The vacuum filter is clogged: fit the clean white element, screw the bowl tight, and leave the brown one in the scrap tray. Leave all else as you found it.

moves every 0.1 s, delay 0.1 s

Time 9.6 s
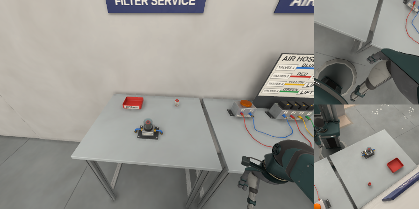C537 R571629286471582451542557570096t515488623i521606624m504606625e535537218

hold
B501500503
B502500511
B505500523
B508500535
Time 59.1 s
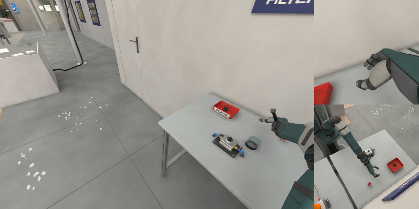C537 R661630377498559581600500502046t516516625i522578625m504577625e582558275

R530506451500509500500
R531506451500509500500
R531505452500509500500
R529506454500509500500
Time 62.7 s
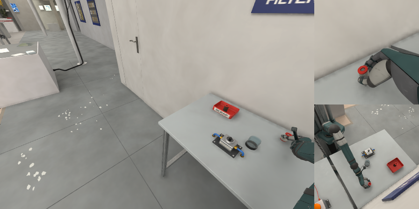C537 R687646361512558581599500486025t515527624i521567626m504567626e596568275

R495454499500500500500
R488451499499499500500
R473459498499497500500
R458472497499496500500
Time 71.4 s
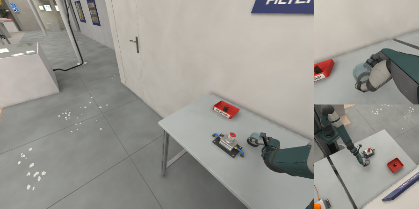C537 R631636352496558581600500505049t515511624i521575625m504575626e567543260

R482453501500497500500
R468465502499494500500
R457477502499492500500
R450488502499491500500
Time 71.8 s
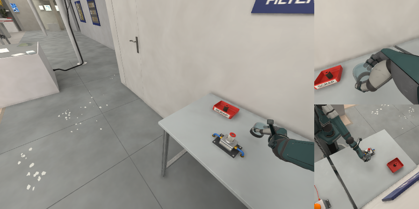C537 R624617352493558581600500509049t516511624i521575625m504575626e556538249

R448495503499490500500
R452502503499490500500
R459506503500492500500
R472513502500494500500
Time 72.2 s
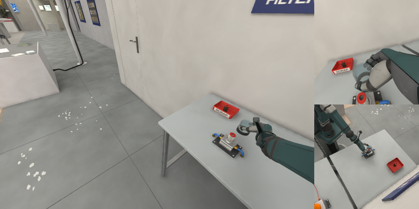C537 R605614353483559579598500521049t516511624i521575625m504575626e549536242

R484517502
R493513502
hold
hold
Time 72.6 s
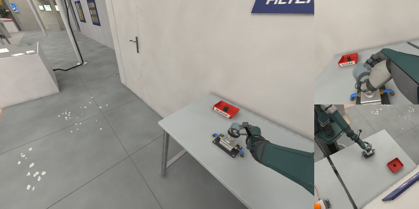C537 R597620354479559578596500527049t516511624i521575625m504575626e549536243

hold
R501512501
R502524501
R502529501
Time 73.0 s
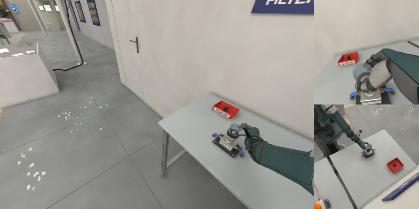C537 R597623354479559578596500527049t516511624i521575625m504575626e550536244

R502524501
R501519500
R501515500
R500509499
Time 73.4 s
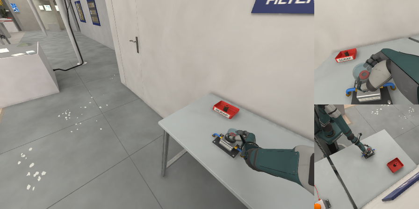C537 R597633355479559578596500527049t516511624i521575625m504575626e554538252

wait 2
R500500500t500509500i499495499m500496499
Rt500503500i500498500m500499500
R500499500t500499500i500501500m500501500
R500499501498500501500t500497500i500503500m500503500
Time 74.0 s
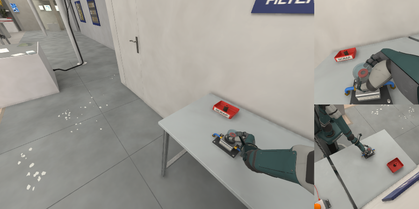C537 R598634354479559578596500526050t516511624i521575625m504576626e554538253

R500498501492500505500t500495500i500505500m500505500
R500498502484500509500t500486500i500518500m500518500
R501497502475500513500t500490500i500515500m500515500
R502498503469500516500t500496499m500510499
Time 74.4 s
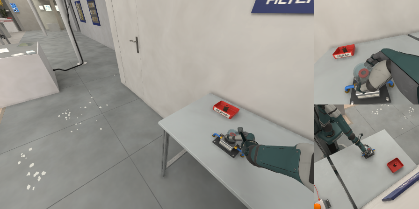C537 R597633355475566571596509526064t515504625i521583626m504583626e554538251

R502498504467500517500t500502500
R502499504466500517500
R502499504466500517500
R502500503468500516500
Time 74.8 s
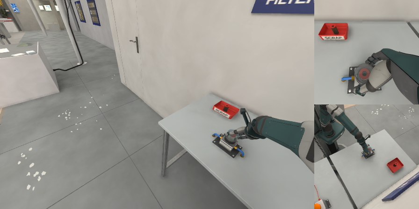C537 R597633355457582538590541514078t515500624i521593625m504593625e557540258

R502501503475500513500
R501501502482499509500
R500501500490499505500
R500500500
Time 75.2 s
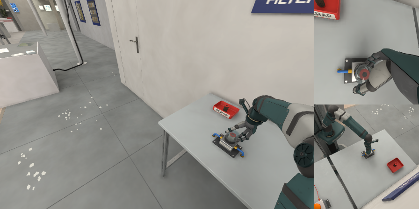C537 R597633355441581508581559495077t515501625i521593625m504593625e565548273

hold
hold
R500501500t500505500i500495500m500495500
hold
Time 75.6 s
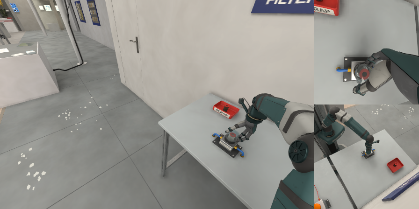C537 R597633355440580505580560494077t515501625i521593625m504593625e566550275

Rm500495500
Rt500504500i500501500m500495500
Rt500504500m499500500
Rt499500500
Rt500503500i500497500m500498500
Rt500506500i500494500m500496500
R500500499500502500500t500510500i500492500m501495500
